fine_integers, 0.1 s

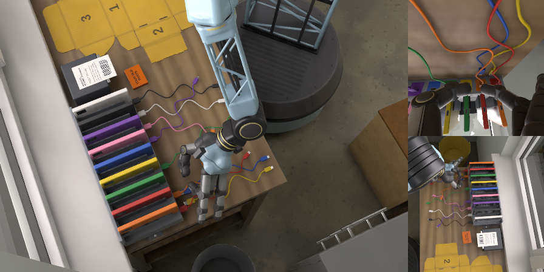R 792 -54 787, 55 -37 -75, 66 74 12, 17, tips 0 -21 158, 30 125 157, 0 19 161, -30 125 157. Camera 1074 108 2052, -31 -13 -94, -38 92 0
79234,-5438,78676,9183,22520,-1871,1705,0,-2125,15801,3034,12490,15672,0,1910,16064,-3034,12513,15658

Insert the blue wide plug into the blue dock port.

77788,-6713,77260,9878,22255,-2146,1708,0,-2165,15814,3034,12480,15683,0,1958,16055,-3034,12572,15596
